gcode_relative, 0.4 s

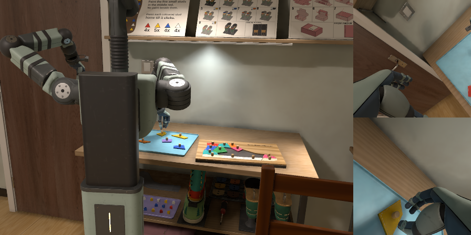R 631 -98 834, -2 -1 -100, 88 -47 -1, 22, tips 12 22 105, 20 57 106, 5 56 105, -9 34 55. L 441 301 1116, 0 0 -100, -100 0 0, 81, tips 13 10 103, 18 -89 104, 3 -89 105, -11 -90 102. Base. Camera -1097 -281 1364, 96 6 -26, 6 -100 2

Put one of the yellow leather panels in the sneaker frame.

T1 G91 G1 X2.9 Y4.7 Z-3.7 A0.0 B0.0 C0.0 S22.3
